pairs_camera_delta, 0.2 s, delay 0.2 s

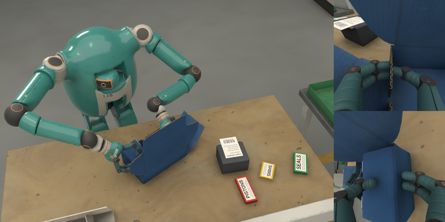R -137 219 1587, 76 43 48, -55 82 13, 49, tips 0 -34 129, 12 32 131, -12 33 131. L 70 161 1684, 55 82 -18, -79 44 -41, 0, tips 0 9 129, 12 -5 130, -12 -5 130. Base. Camera 2180, -5 -72 -69

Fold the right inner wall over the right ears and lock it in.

R: position x=+12 y=+8 z=+15 rotation rx=-13.6 ry=-3.3 rz=+9.1 grip=-7 thumb thumb_x=+0 thumb_y=+4 thumb_z=+1 index index_x=+0 index_y=-3 index_z=-1 middle middle_x=+0 middle_y=-4 middle_z=-1 | L: position x=+0 y=+4 z=+4 rotation rx=-0.3 ry=+0.2 rz=-0.1 thumb thumb_x=+0 thumb_y=-13 thumb_z=-9 index index_x=+0 index_y=+8 index_z=-4 middle middle_x=+0 middle_y=+12 middle_z=-8 | base forward=+0 left=+0 turn_left=+0.0
